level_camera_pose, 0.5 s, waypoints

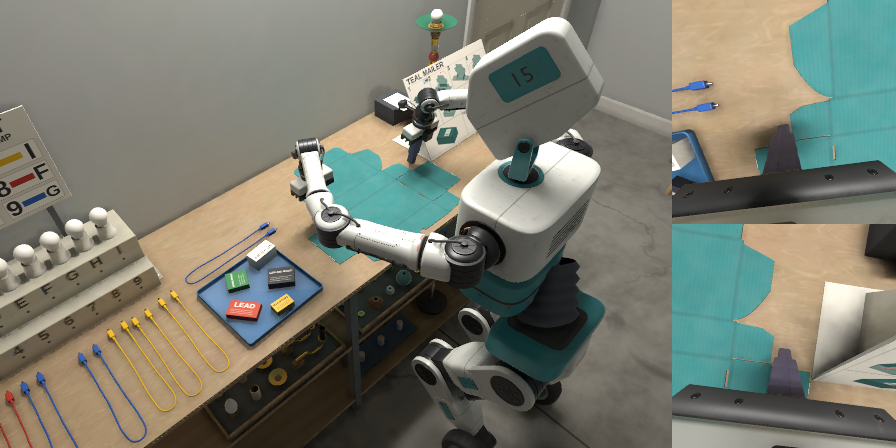R 202 1083 1436, -14 98 15, 76 0 66, 0. L -124 1084 1159, 0 100 0, 75 0 66, 0. Base. Camera 1858, -4 69 72, 100 6 0
R551771609486598515576500566000 L469771540500600500575500566000 B500500500

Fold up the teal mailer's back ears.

R551774609486598516576500565000 L469774540500600500575500566000
